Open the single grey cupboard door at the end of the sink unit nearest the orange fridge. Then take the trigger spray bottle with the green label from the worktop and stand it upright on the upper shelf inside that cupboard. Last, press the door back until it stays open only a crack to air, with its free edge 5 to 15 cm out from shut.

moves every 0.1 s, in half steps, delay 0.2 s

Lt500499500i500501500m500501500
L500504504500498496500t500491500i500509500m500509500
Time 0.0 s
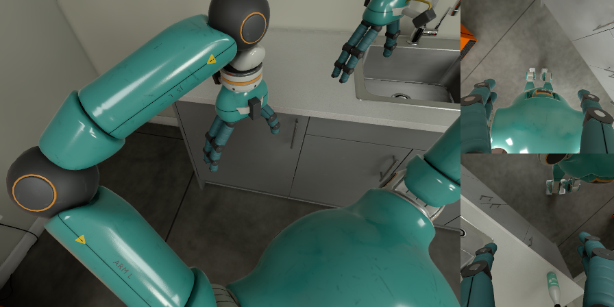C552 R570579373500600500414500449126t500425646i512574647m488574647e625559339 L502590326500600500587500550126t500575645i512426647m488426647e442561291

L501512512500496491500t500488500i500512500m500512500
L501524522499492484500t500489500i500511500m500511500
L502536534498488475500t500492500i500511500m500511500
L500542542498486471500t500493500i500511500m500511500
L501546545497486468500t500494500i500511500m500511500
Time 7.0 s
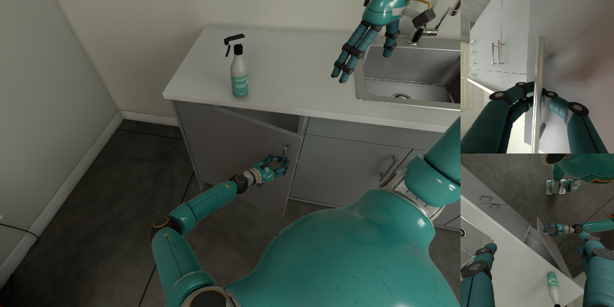C552 R570579373500600500414500449126t500425646i512574647m488574647e625559339 L538700390582524552446500584000t500506644i512495645m488500643e439666308

L440504417499524502500
L436504419499522502500
L433504422499520502500
L429504425499520502500
L426504428499518502500
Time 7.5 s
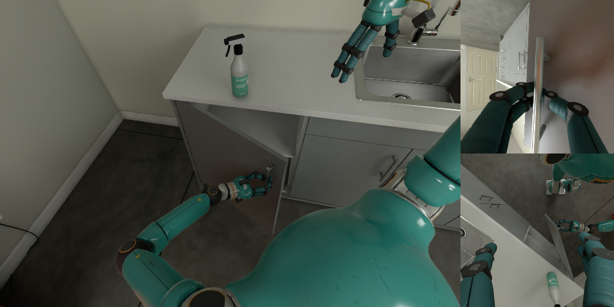C552 R570579373500600500414500449126t500425646i512574647m488574647e625559339 L518700366591526533465500594000t500506644i512495645m488500643e423664290

L424504431499516502500
L420504434498514504500
L419502438499512502500
L415502440499510502500
L412502443499510502500
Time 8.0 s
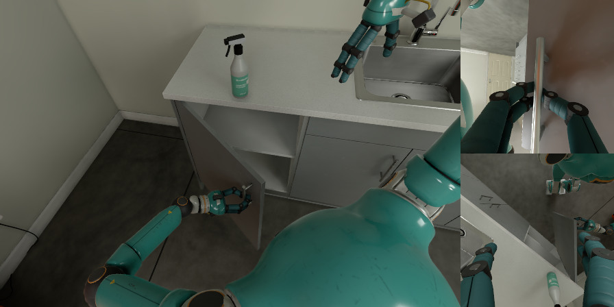C552 R570579373500600500414500449126t500425646i512574647m488574647e625559339 L497700351593528523476500597000t500506644i512496645m488501643e413658273

L409504449501510503500
L408504452501506503500
L406502456499504502500
L402502459499504502500
L402504463499502502500
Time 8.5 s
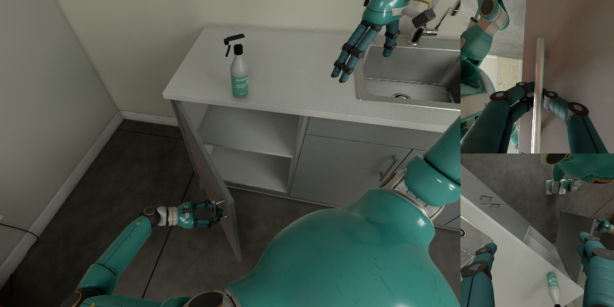C552 R570579373500600500414500449126t500425646i512574647m488574647e625559339 L472700339594531518481500598000t500507644i512496645m488501643e408651261

L401504467499500502500
L399502470500498504500
L395502475500496504500
L395502479499494502500t500477486i500515492
L395502484499494502500
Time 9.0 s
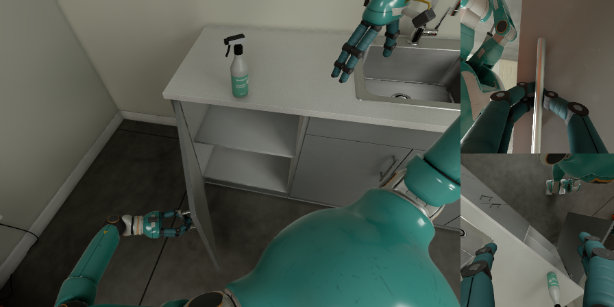C552 R570579373500600500414500449126t500425646i512574647m488574647e624559339 L444700333593533518480500598000t500507644i512497644m488502642e406647256

L398502487500492504500e500498520
L402502492500490504500e501500527
L417502494499490502500
L432502495499492502500
L449502496499494502500i500513493
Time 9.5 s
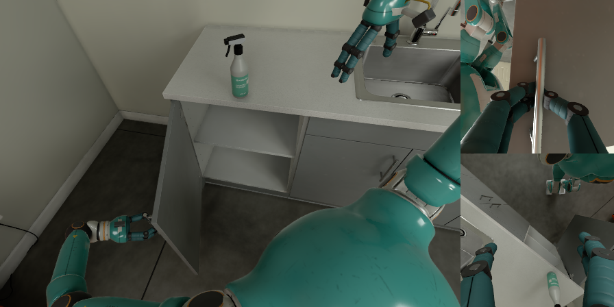C552 R570580373500600500414500449126t500425646i512574647m488574647e624559339 L419700332590535525473500596000t500507644i512498644m488502642e407648263

L465502495499496502500i500514493
L481502493t500477487
hold
hold
R507498499502498505500t500504500i500496500m500496500
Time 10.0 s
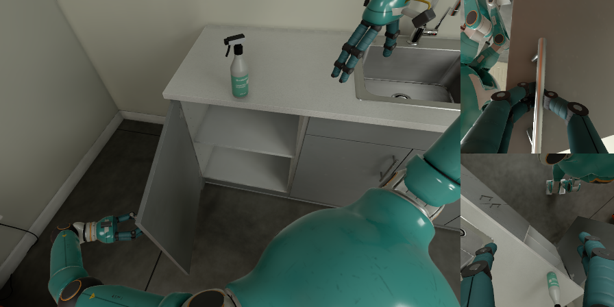C552 R570579373500600500414500449126t500425646i512574647m488574647e624559339 L411700333589535527471500596000t500507644i512498644m488502642e408650269

R516494499503494512500t500512500i500488500m500488500
R528490498506488520500 Li500514492m500510494
R534486498507486528500t500506500i500499500m500499500
R538486498508484530500t500505501i500497501m500497501
R542486500507484532500t500498500i500497500m500497500e558562523
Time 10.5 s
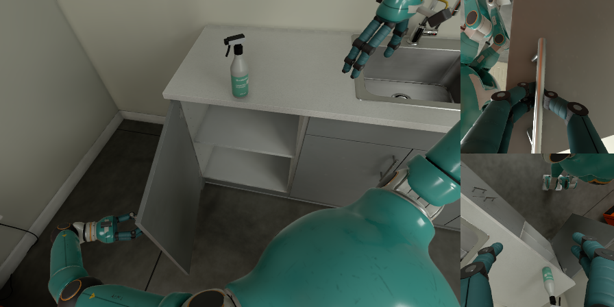C552 R575578373485599503419490442110t500436646i512563647m488563647e634566341 L411700333589535527471500596000t500507644i512498644m488502642e408650269

R546484502507484532500t500501499i500497499m500497499e553562518
R546484502507486532500t500501499i500498499m500498499e546560515
R541488502508488530500t500510501i500495501m500495501e538556513
R538492504508488526500t500501500i500499500m500499500e530550512
R533494509507490523500t500505501i500495501m500495501e525542507 Lm500510495
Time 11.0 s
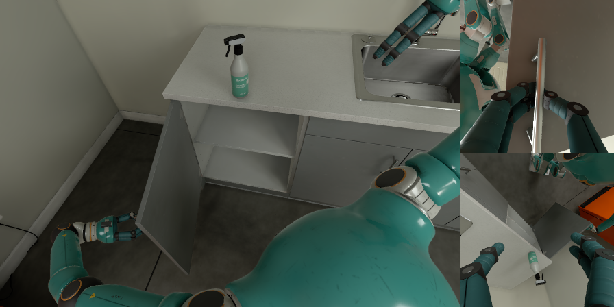C552 R587574374453588506436470429100t500442646i512559647m488559647e648583346 L411700333590535527471500596000t500507644i512498644m488502642e408650269

R526500515505492522500t500497499i500502499m500502499e523536498
R523506517506492520500e525526479
R518512522508492521500
R503522530507490528500
R488532539507490532500 Lt500477486
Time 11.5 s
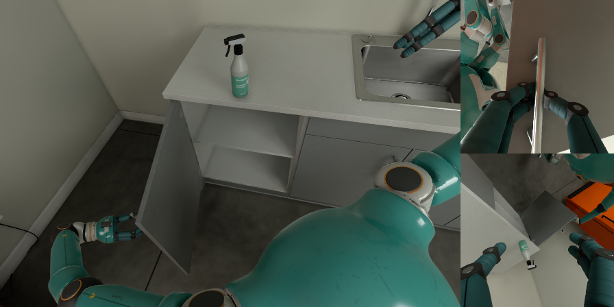C552 R592575380434575506450462422103t500439646i512560647m488560647e655592343 L411700333589535527471500596000t500507644i512498644m488502643e408650269

R476538542508490535500 L495502491499498502500
R469542538510490536500
R462544538510492536500
R455548539508494535500
R447552542508494535500e508532502
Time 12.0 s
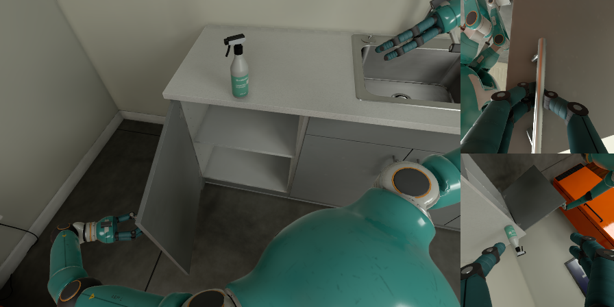C552 R585584390414552503470456416104t500439645i512560646m488560646e661599334 L411700333589536528470500595000t500507644i512498644m488502643e408650268

R439556544510496536500
R434558546511500534500
R429562548510504531500
R424562548508508526500
R424562548509510519500
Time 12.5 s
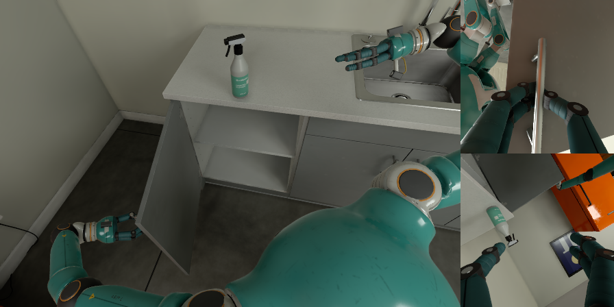C552 R568598403402521504487456411104t500439645i512560646m488560646e661606338 L411700333589536528470500595000t500507644i512498644m488503643e408649268

R422560548510514511500e480506552
R421560547511516505500e476502555
R422556545511520501500e471496557
R422556545511524494500e467488557
R422554545511526485500
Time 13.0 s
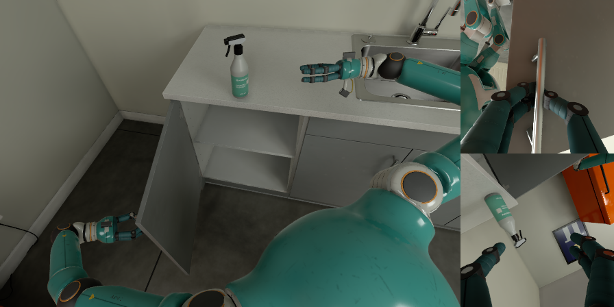C552 R546615417402510518479462410104t500439645i512560646m488560646e655607352 L411700333589536528470500595000t500507644i512498644m488503643e408650268

R428548541510526483500
R444534531509520485500
R459524523509516486500
R465520519506514487500
R462522520507516486500
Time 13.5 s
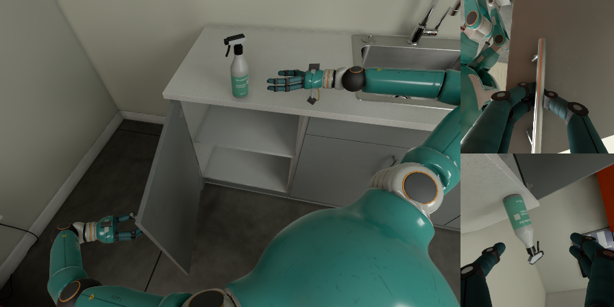C552 R530626428410519539457475413104t500439645i512560646m488560646e645602366 L411700333589536528470500595000t500507644i512498644m488503643e408650268

R455526525508520477500
R452528528511522472500
R453526529511520472500
R462520524509518476500e437472535
R474510517506512483500e454482523
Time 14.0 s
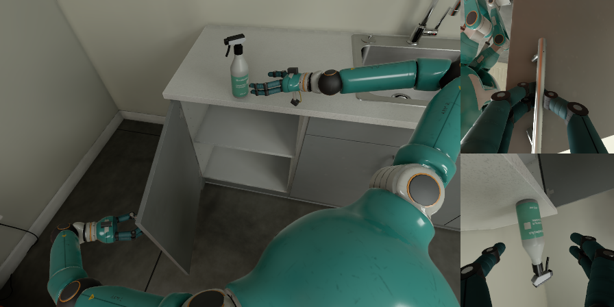C552 R518634435423533555439492421104t500439645i512560646m488560646e630594377 L411700333589536528470500595000t500507644i512498644m488503643e408650268

R488506507502508490500e473488511
R494502504e487492505
R496500500501500498500e496500503
hold
hold
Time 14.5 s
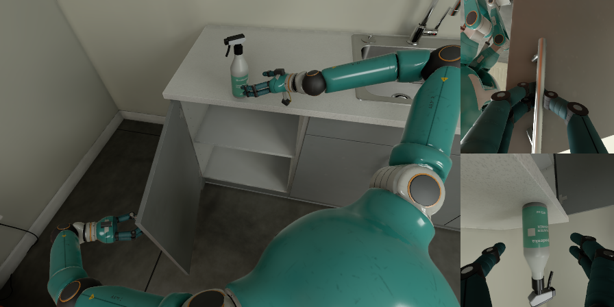C552 R514636438430538561434500425104t500439645i512560646m488560646e622591380 L411700333589536528470500595000t500507644i512498644m488503643e408650268

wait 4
R500496496
hold
R501498498
hold
R500500500t500504500i500497500m500497500
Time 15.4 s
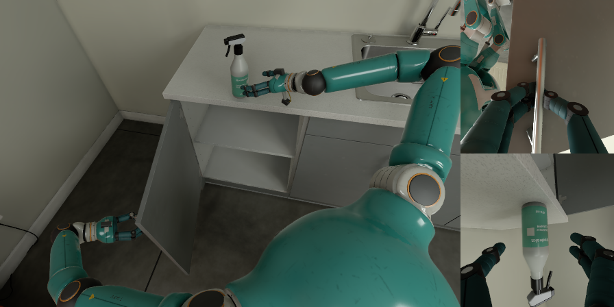C552 R514636438430538561434500425104t500439645i512560646m488560646e623591380 L411700333589536528470500595000t500507644i512498644m488503643e408650268

R489504510t500506500i500495500m500495500
R474510523i500495500m500495500
R455520539i500494500m500494500 Li500514493
R443528551i500494500m500494500
R447528546t500501500i500494500m500494500
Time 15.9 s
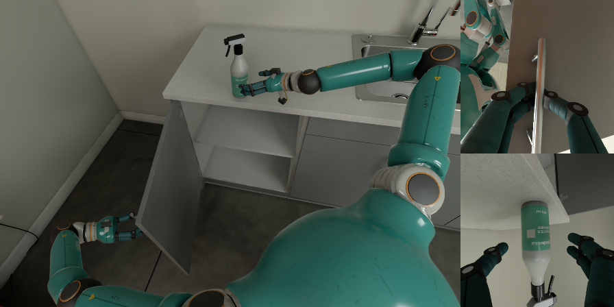C552 R509638443430538561434500425093t500445645i512555646m488555646e616592384 L411700333589536528470500595000t500507644i512498644m488503643e408650268

R462520533t500502500i500494500m500494500
R482508516t500503500i500494500m500494500
R492502503t500504500i500494500m500494500
Rt500504500i500495500m500495500
R501498498t500504500i500495500m500495500
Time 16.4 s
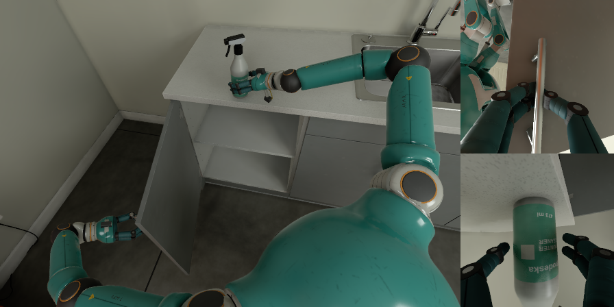C552 R500643451430538561434500425081t500448645i512546646m488546646e605595389 L411700333589536528470500595000t500507644i512498644m488503643e408650268

Rt500504500i500495500m500495500
Rt500504500i500495500m500495500
Rt500504500i500495500m500495500
Rt500504500i500495500m500495500
Rt500504500i500495500m500495500
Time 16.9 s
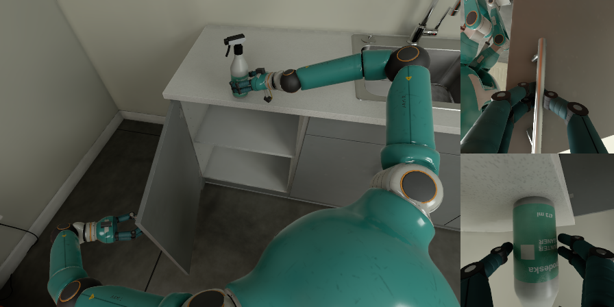C552 R500643451430538561434500425069t500453645i512539646m488539646e606595389 L411700333589536528470500595000t500507644i512498644m488503643e408650268

Rt500505500i500495500m500495500
Rt500503500i500498500m500498500
Rt500514499i500491499m500491499
Rt500525496i500483497m500483497
Rt500530493i500479495m500479495 Li500514492
Rt500528494i500479495
Rt500529494i500476495m500477495
R499486497
R499472497
R499460497
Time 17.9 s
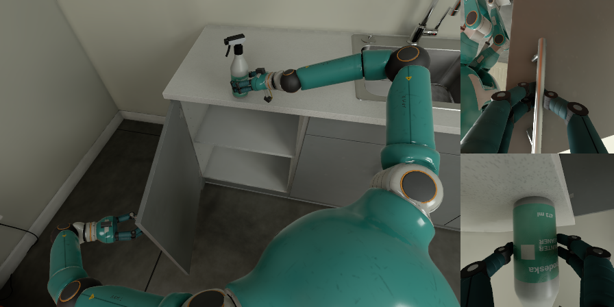C552 R500643451430538561434500425061t500458645i512536646m488536646e605594389 L411700333589536528470500595000t500507644i512498644m488503643e408650268

R501460498
R501474498e497478492
hold
hold
hold
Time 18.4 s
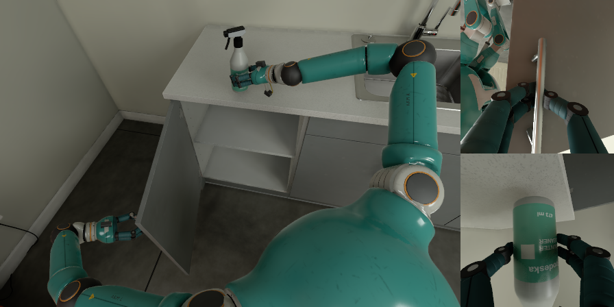C552 R500636451430538561434500425061t500458645i512536647m488535646e605589387 L411700333589536528470500595000t500507644i512498644m488503643e408649268

R495484482
R490476464
R482472439500502500500
R477478416
R471488402502502501500
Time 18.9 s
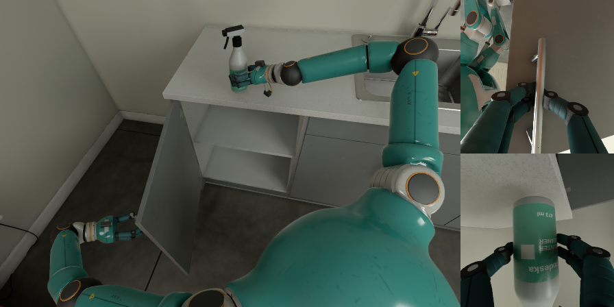C552 R498633444431538561434500425061t500458645i512536647m488535646e605586385 L411700333589536528470500595000t500507644i512498644m488503643e408650268

R472504401
R475534411500504500500e467502509
R481562427500506500500e452518517
R488586450500506500500e449538525
R495598469500506500500e452548526
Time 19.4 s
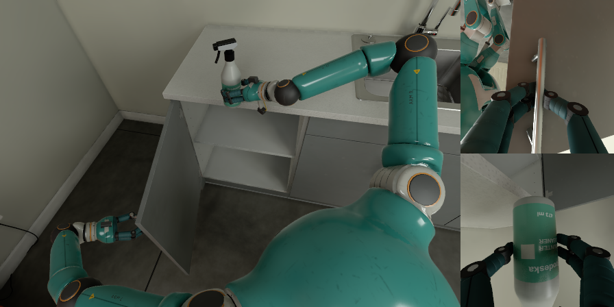C552 R492637422433538563431500427061t500458645i512536647m488535646e599587387 L411700333589536528470500595000t500507644i512498644m488503643e408650268

R501602483500508500500e457558526
R503604488500510500500e453568524
R506600492502510501500e453570520
R510602493500512500500e455568516
R513602495500514500500e457572511
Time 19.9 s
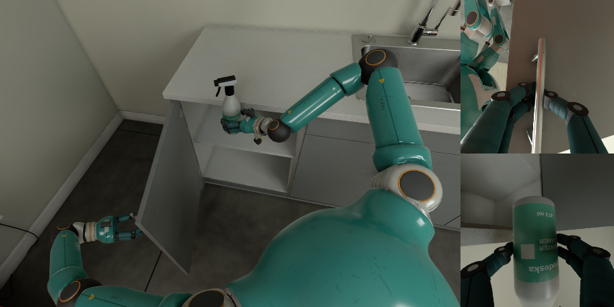C552 R491665416438538569426500433061t500458645i512536647m488535646e586603394 L411700333589536528470500595000t500507644i512498644m488503643e408649268

R515604492500516500500e453580507
R515598492502518501500e457582502
R519606489501518498500e457586498
R519596493500520500500e462582491 L495502491
R521600497500520500500e467584487
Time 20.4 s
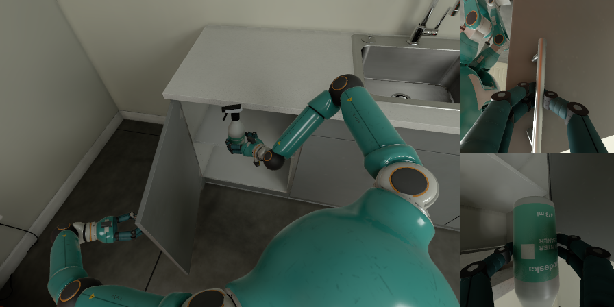C552 R495694415449538577417500445061t500458645i512536647m488535646e574625395 L411700333589536528470500595000t500507644i512499644m488503642e408650268

R525596507500520500500e475580484
R531594519500522500500e484576482
R537580539500522500500e495562482
R542566557500522500500e504548486
R545546574500522500500e510530493
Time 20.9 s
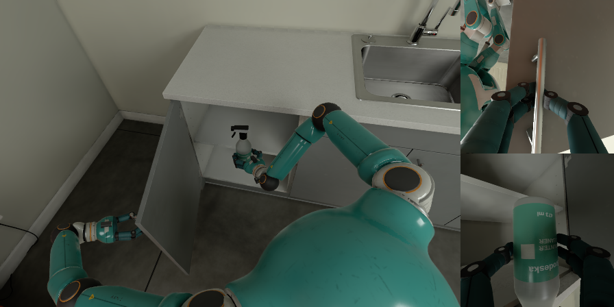C552 R502721419465538586407500463061t500458645i512536647m488535646e568646391 L411700333589536528470500595000t500507644i512498644m488503642e408650268

R548528582500522500500e512518497
R549510589500522500500e514502502
R548502591499520497500
R548496591501518498500
R545494592500518500500
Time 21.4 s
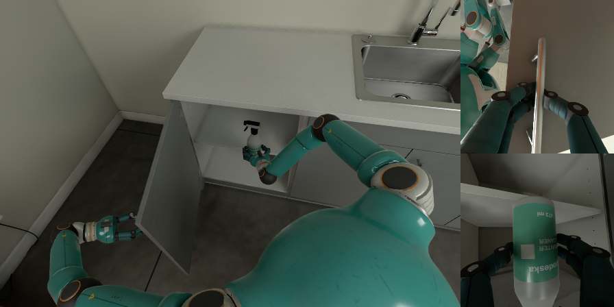C552 R515731441484538591401500483061t500458645i512536647m488535646e571651390 L411700333589536528470500595000t500507644i512499644m488503642e408650268

R540498589500514500500
R533498586500508500500
R521506563e489514495
R513512544
R505518522500500500500
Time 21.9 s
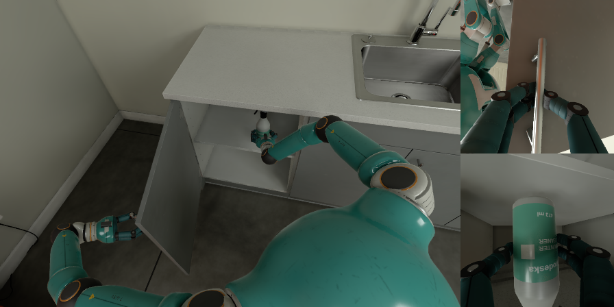C552 R526732466496538592400500495061t500458645i512536647m488535646e572653389 L411700333589536528470500595000t500507644i512499644m488503642e408650268

R503516508
R500508500
hold
hold
hold
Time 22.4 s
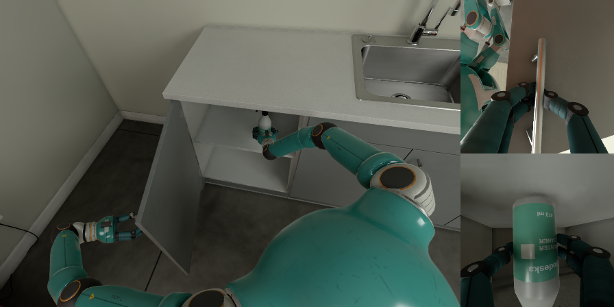C552 R528736471496538592400500495061t500458645i512536647m488535646e570658387 L411700333589536528470500595000t500507644i512499644m488503642e408650268

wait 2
R500496500
R499496502
hold
R499496497
hold
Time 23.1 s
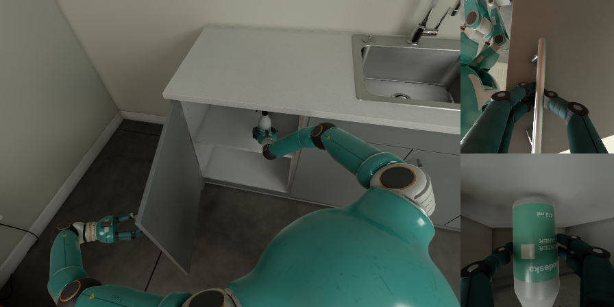C552 R528736471496538592400500495061t500458645i512536647m488535646e570658387 L411700333589536528470500595000t500507644i512499644m488503642e408650268

hold
R500500500
R501506498
R499508497
R499508497
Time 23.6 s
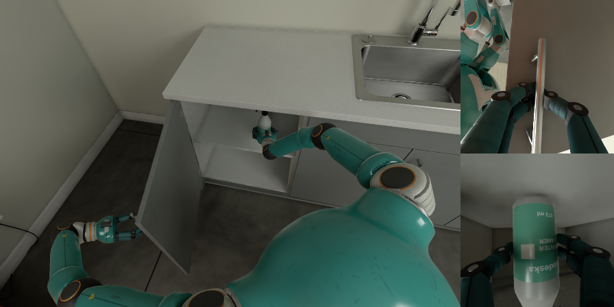C552 R528737471496538592400500495061t500458645i512536647m488535646e570659386 L411700333589536528470500595000t500507644i512499644m488503642e408650268

R499508497
R501508498
R498506499
R499508497
R501496498 L501500498500500500500
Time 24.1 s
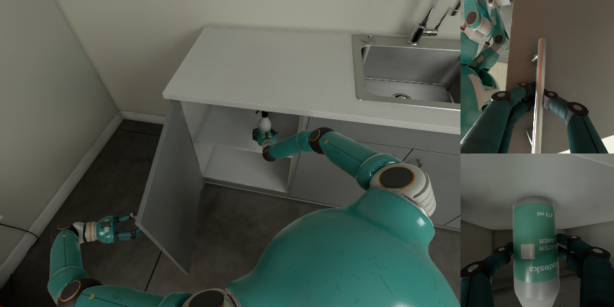C552 R528740471496538592400500495061t500458645i512536647m488535646e568662384 L411700333589536528470500595000t500507644i512499644m488503642e408650268

R499496497
hold
L495500496
hold
R501496498
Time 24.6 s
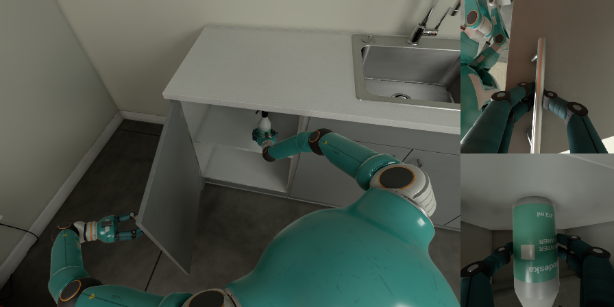C552 R528740471496538592400500495061t500458645i512536647m488535646e568662384 L411700333589536527471501596000t500506644i512498644m488503643e408650269

Rt500528494i500478495m500478495
R500498500t500514498i500489498m500489498
Rt500499500i500500501m500500501 L497500496
Rt500498500i500502500m500502500
Rt500498500i500503500m500503500
Rt500497500i500504500m500504500
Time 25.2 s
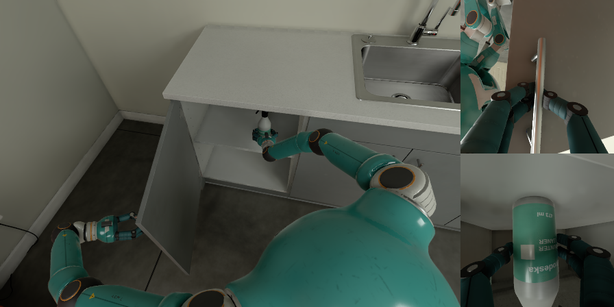C552 R528740471496538592400500495065t500455645i512538647m488537647e568662384 L412700333589536527471501596000t500506644i512498644m488503643e408650269

Rt500492500i500510500m500511500
Rt500490500i500512500m500512500
Rt500495500
Rt500499500
hold
hold
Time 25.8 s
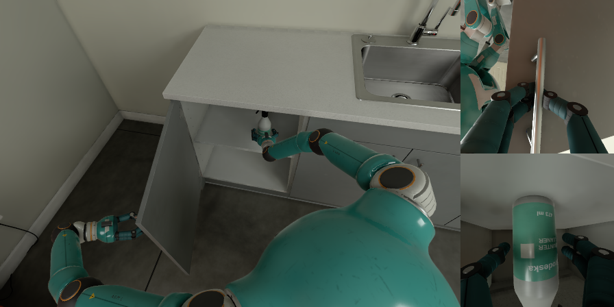C552 R528740471496538592400500495086t500447645i512550647m488550647e568662385 L412700333589536527471501596000t500506644i512498644m488503643e408650269

Rm500501500
R501498489
R502496472
R502492459
R501492450
R505490434
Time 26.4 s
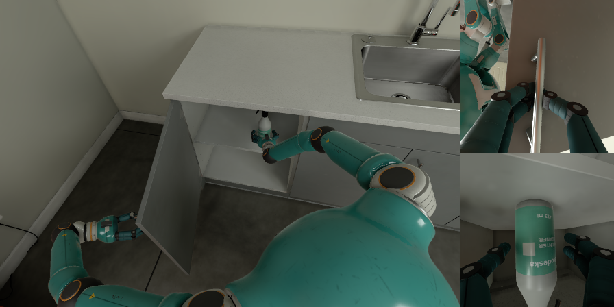C552 R528739466496538592400500495086t500448645i512551647m488551647e571659387 L412700333589536527471501596000t500506644i512498644m488503643e408650269

R507488415e522476515
R510488403496500500500e522474515
R516488399492500498500e527476513
R525488399489500499500e532478511
R533490401487498500500e535480510
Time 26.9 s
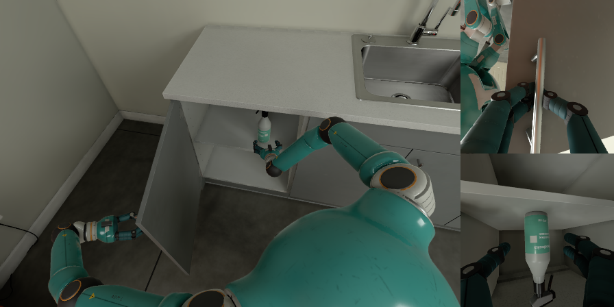C552 R530736443496541591400500495086t500448645i512551647m488551647e578653390 L411700333589535527471501596000t500506644i512498644m488503643e408650269

R541494402483498499500e538482509
R550496407483498499500e541484506
R559498413481498498500e547484504
R568500417479498497500e552484502
R576504423479498497500e558486499
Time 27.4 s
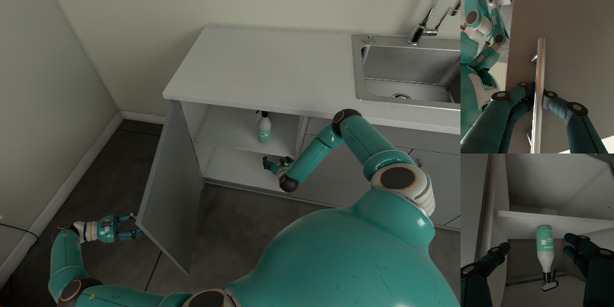C552 R542735417494555584400500493086t500448645i512551647m488551647e589647393 L411700333589536527471501596000t500506644i512498644m488503643e408650269

R581506432478498499500e563482497
R586508439478498499500e567478494
R588508444478498499500e569474490
R589510451479498497500
R585512460481498498500e579476477
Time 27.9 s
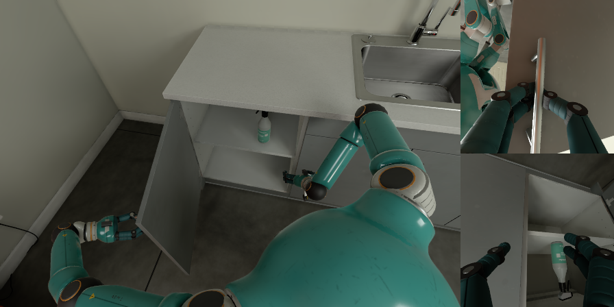C552 R564737398493570571400500490086t500448645i512551647m488551647e607642391 L412700333589535527471501596000t500506644i512498644m488503643e408650269

R572510470483498499500e574478475
R550506479489498499500e548482483
R527504489495500497500e524492491
R510500498498500499500e508496497
Re503498499
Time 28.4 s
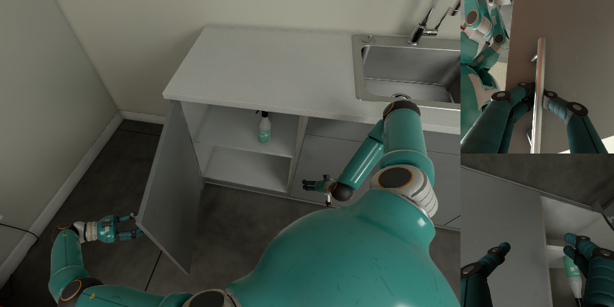C552 R581739390493579561401500489086t500448645i512551647m488551647e622637386 L412700333589535527471501596000t500506644i512498644m488503643e408650269

hold
hold
L506500496
L519500493502502501500
L539500492501506498500
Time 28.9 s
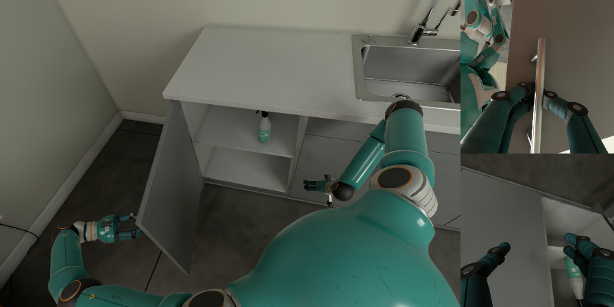C552 R581739391493579561401500489086t500448645i512551647m488551647e623637386 L412700333589536527471501596000t500506644i512499644m488503643e408650268

L557500491501508498500
L576500494501508498500
L591500494501508498500t500478487
R501500498 L603500497501508498500
L607500502501508498500
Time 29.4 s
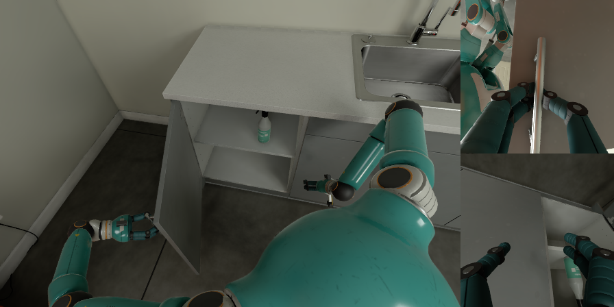C552 R581739391493579561401500489086t500448645i512551647m488551647e622637386 L432700332592534520478501598000t500505644i512499644m488503643e406648259

L607500508501506498500
L607500512502504496500e502504501
L608500515
L608500520501502498500
L607500526501500498500
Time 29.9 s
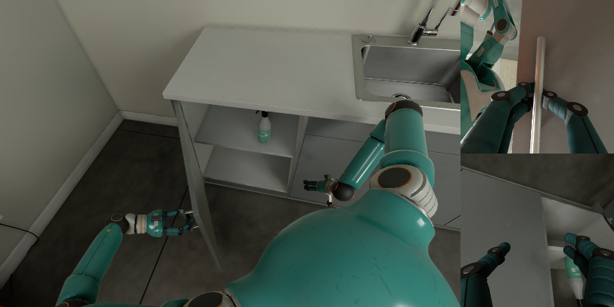C552 R581739390493579561401500489086t500448645i512551647m488551647e622637386 L458700335593532516482501598000t500505643i512499644m488503643e407649258

L605500530502498496500
L604500533
L604500538501496498500m500510494
L602500546501492498500e519526549
L598500550502490496500e524526553
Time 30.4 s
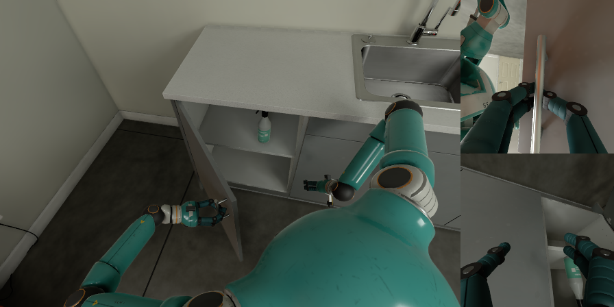C552 R581739390493579561401500489086t500448645i512551647m488551647e622637386 L486700344594529517482501598000t500504643i512500643m488502643e410656267

L596500554502490496500
L595500558503488499500
L593502561503486499500
L591500565501484498500
L587500569501484498500
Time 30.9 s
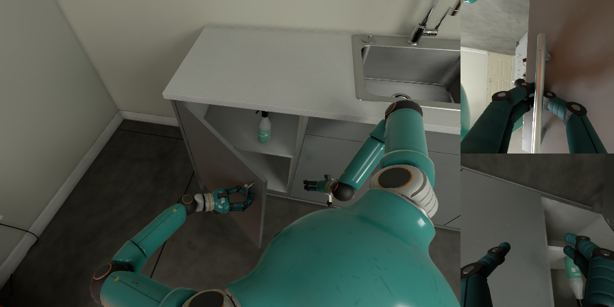C552 R581739390493579561401500489086t500448645i512551647m488551647e622637386 L511700359593527527472500596000t500504643i512500643m488502643e418663283

L584500570502482496500t500485492i500508496m500507497
L580502575502480496500t500492496i500503499m500501500
L578500579501478498500t500498499i500498501m500496502
L572500578503478499500t500502501i500495502m500494503
L565500574503478499500t500502500
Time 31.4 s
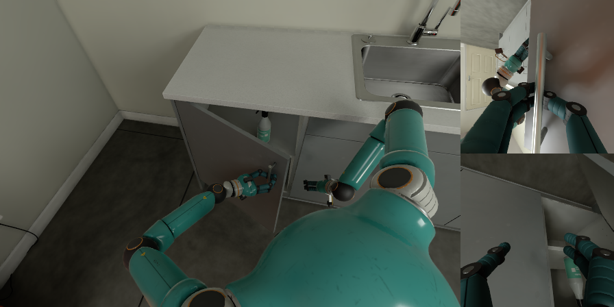C552 R581739390493579561401500489086t500448645i512551647m488551647e622637386 L532699379588524542457501590000t500505644i512498644m488500644e432667300

L552500564501480498500m500495502
L538500551501482498500
L528500540502486501500t500493497i500503498m500503498
L521500534502488501500t500484492i500511495m500511494
L520500529500490500500t500477487i500517491m500518491
